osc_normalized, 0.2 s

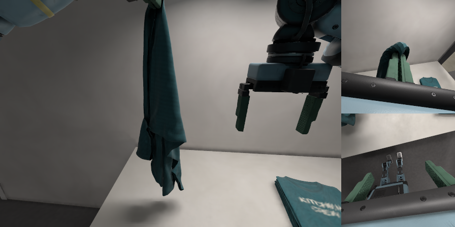R 400 -166 1355, 0 0 -100, 0 -100 0, 110. L 579 100 1629, 89 -37 -26, -39 -92 0, 4. Base. Head 6 20. Camera 110 10 1480, 93 9 -34, 10 -99 0

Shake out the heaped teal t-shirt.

[0.000, 0.000, 0.000, 0.000, 0.000, 0.000, -1.00, -0.003, -0.041, -0.264, 0.000, 0.000, 0.000, 1.00, 0.000, 0.000, 0.000, 0.000, 0.000]
